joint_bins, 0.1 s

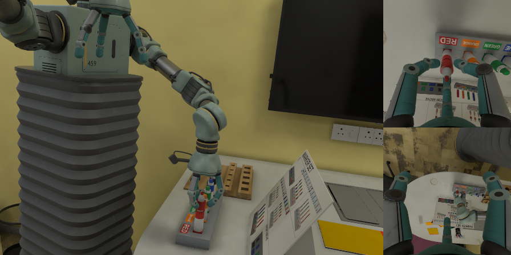R joints 113 52 -80 119 -114 135 112, 377 -244 516, 0 0 -100, 0 100 0, 142, tips 0 -82 147, 71 41 147, -71 41 147. L joints 64 1 -79 60 -150 103 172, 544 -29 128, 0 0 -100, -83 55 0, 33, tips 0 24 147, 21 -12 146, -21 -12 146. Torso joints 486. Base. Camera 957 -818 534, -50 84 -21, 85 52 9

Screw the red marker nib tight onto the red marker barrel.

128 128 128 128 128 128 128 255 128 128 128 128 128 128 128 128 128 128 128 127 129 128 128 127 45 128 126 128 127 129 128 130 129 128 128 128 128 128
